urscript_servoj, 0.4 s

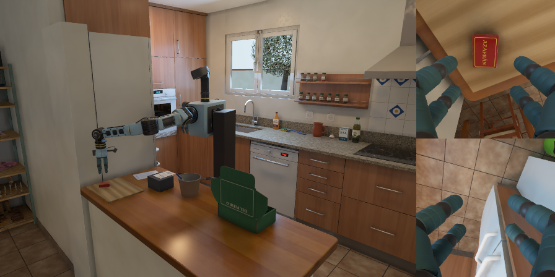R joints 84 68 -83 131 89 -93 -28, 367 -227 1136, 1 -2 -100, 0 100 -2, 46, tips 18 -31 131, 19 31 131, -19 31 131, -19 -31 131. L joints 44 83 -50 64 88 -82 -63, 395 640 1059, 0 0 -100, -75 66 0, 57, tips 19 37 131, 19 -37 131, -19 -37 131, -19 37 131. Torso joints 864. Base. Camera -965 1709 1627, 49 -84 -23, -86 -50 -1
servoj([1.4698, 1.1953, -1.4450, 2.2869, 1.5454, -1.6278, -0.4826]) # right
rq_move(150) # right
set_thumb([0.018, -0.031, 0.131]) # right
set_index([0.019, 0.031, 0.131]) # right
set_middle([-0.019, 0.031, 0.131]) # right
set_ring([-0.019, -0.031, 0.131]) # right
servoj([0.7597, 1.4438, -0.8736, 1.1084, 1.5399, -1.4306, -1.0922]) # left
rq_move(124) # left
set_thumb([0.019, 0.037, 0.131]) # left
set_index([0.019, -0.037, 0.131]) # left
set_middle([-0.019, -0.037, 0.131]) # left
set_ring([-0.019, 0.037, 0.131]) # left
set_torso([0.864])
set_base([0.000, 0.000, 0.0000])

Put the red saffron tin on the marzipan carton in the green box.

servoj([1.4698, 1.1917, -1.4453, 2.2829, 1.5460, -1.6288, -0.4830]) # right
set_thumb([0.018, -0.031, 0.132]) # right
set_index([0.019, 0.030, 0.131]) # right
set_middle([-0.019, 0.030, 0.131]) # right
servoj([0.7004, 1.3860, -0.9009, 1.0454, 1.5446, -1.3332, -1.1221]) # left
rq_move(123) # left
